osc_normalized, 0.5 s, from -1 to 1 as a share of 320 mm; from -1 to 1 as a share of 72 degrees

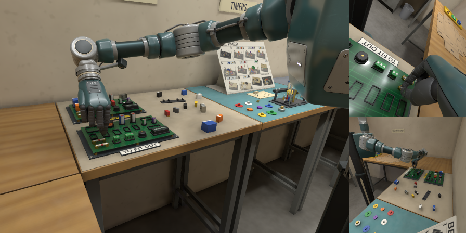R 538 -47 899, 1 1 -100, -71 70 0, 0, tips 14 40 124, 17 53 125, 7 44 70, -10 40 62, -21 39 57. Base. Camera 204 437 1178, 23 -90 -38, -96 -27 5

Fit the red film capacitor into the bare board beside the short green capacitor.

[-0.157, -0.441, 0.029, -0.009, 0.004, -0.635, 0.73, -0.001, -0.039, 0.000, -0.007, 0.038, 0.000, 0.000, 0.000, 0.014, 0.000, 0.000, 0.010, 0.002, 0.000, 0.004, 0.000, 0.000, 0.000]
